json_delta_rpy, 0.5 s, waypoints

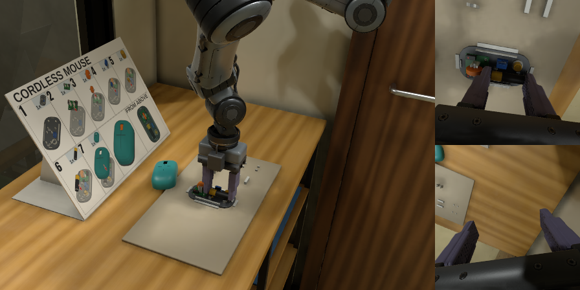R 501 -207 287, 3 13 -99, 54 -83 -9, 94. L 353 172 40, 0 0 -100, -100 0 0, 49. Base. Camera 67 952 646, 31 -80 -51, -92 -39 5

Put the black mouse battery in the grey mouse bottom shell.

{"left": {"position": {"x": 0.2, "y": 0.4, "z": -9.4}, "grip": 0.46}, "base": {"forward": -0.3, "left": 0.2, "turn_left": 0.0}}
